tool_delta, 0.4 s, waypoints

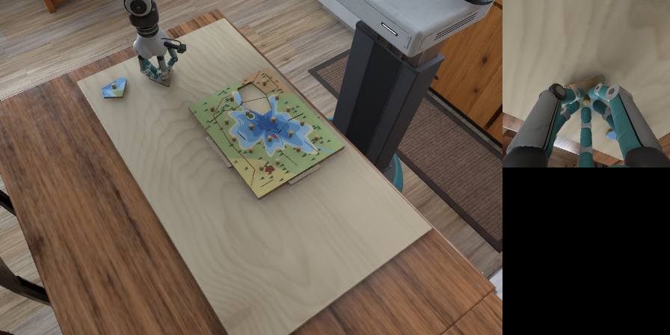R -290 866 897, 1 100 1, -97 1 -24, 23, tips 0 -19 147, 19 -6 147, 12 16 147, -12 16 147, -19 -6 147. Base. Camera 907, -1 85 53, 100 1 0

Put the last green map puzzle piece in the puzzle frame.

R501499503500500500501t500500500i501500500m500501500r500500500l500500500 B500500500
